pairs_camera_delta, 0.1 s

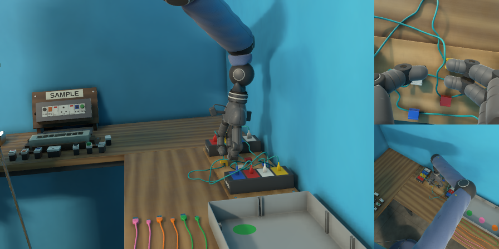R 129 103 1585, -14 97 19, -18 -22 96, 26, tips 0 -25 159, 15 24 160, -15 23 160. Base. Camera 537, -6 -97 -24

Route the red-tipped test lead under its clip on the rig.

position x=+0 y=-4 z=-1 grip=+1 thumb thumb_x=+0 thumb_y=+0 thumb_z=+0 index index_x=+0 index_y=+0 index_z=+0 middle middle_x=+0 middle_y=+1 middle_z=+0 | base forward=+0 left=+0 turn_left=+0.0
